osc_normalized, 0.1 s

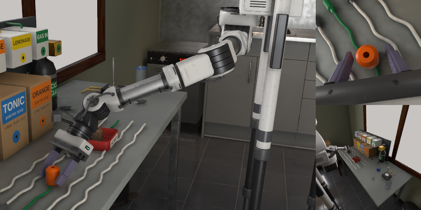R 693 609 26, 36 60 -71, 86 -51 1, 62. Base. Camera 270 1542 547, 15 -94 -30, -98 -17 4

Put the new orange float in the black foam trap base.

[0.002, 0.003, 0.003, -0.001, 0.007, -0.001, 0.51, 0.000, 0.000, 0.000]
